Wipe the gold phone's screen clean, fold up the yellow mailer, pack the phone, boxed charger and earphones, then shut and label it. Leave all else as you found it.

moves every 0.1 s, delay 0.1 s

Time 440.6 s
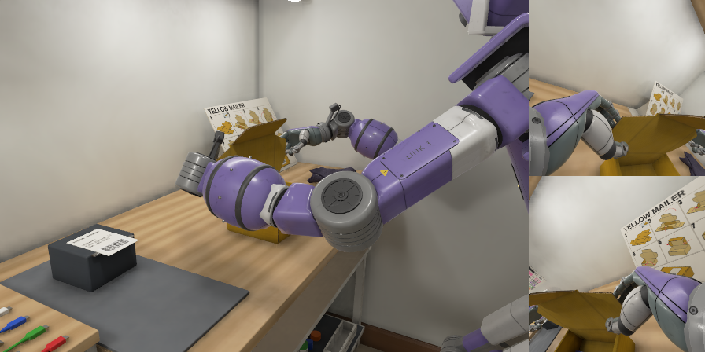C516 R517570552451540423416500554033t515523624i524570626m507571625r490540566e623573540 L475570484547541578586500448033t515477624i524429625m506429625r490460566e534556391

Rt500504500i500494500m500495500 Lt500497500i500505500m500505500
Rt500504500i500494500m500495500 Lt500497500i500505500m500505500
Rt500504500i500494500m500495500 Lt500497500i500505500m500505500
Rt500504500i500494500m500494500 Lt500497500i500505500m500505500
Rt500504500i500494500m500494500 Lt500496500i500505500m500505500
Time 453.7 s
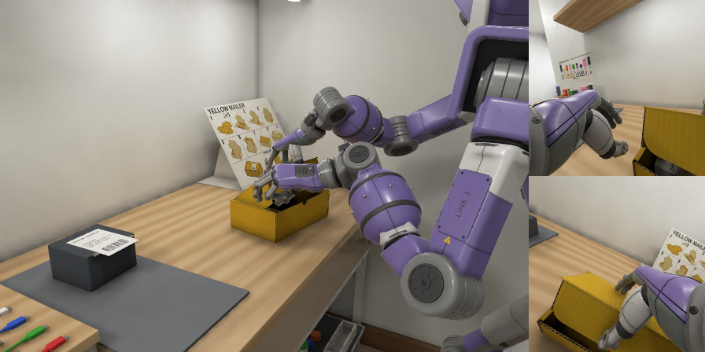C516 R515578505492599489422500562086t515496625i523597626m506597625r490540565e597556537 L506578469450578539587544522032t515477624i523429625m507430626r490459566e571585390

R500506500502500503500 L495497495476503506500e481492503
R501505500503500504500 L495497495476502506500e483492503
R502506500503500503500t499505501 L496497496477503506500e484492504
R502506499503500504500 L496498497476503506500e485492503
R501505499503500504500 L495498497476503506500e486493504
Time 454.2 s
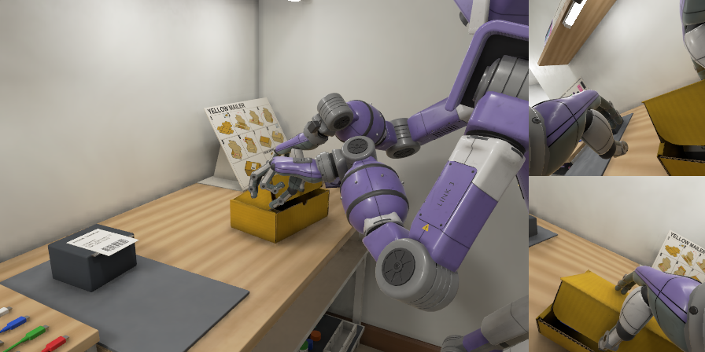C516 R516580505487599492422495562087t515496624i523597626m506597625r490541566e598558538 L503576465442581505581558495032t515477624i523429625m507430626r490459566e561581392

R501505499503500504500t498505501 L495498498476503506500e487493503
R502505499503500504500m501499500 L495499498477503506500e487492502
R502504499503500504500r500499500 L493497495482506504500
R502504499503500504500 L490496492491511498500
R501503499503500504500 L486494490499515492500
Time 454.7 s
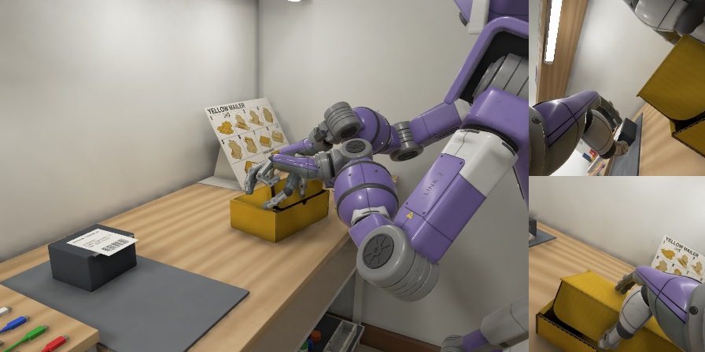C516 R517582504480598498423486562086t515497625i523597626m507598625r490541567e600560538 L500575462433571477574557464032t515477624i523429625m507430626r490459566e554577392

R501503499503499504500m499500500 L483492490504518488500
R502504499502499503500r501499499 L481492491506520487500
R502504499501500502500 L481492492507521487500
R501503499t499504500e500499501 L481492493508520486500
R501503499499500499500 L482492494508520486500
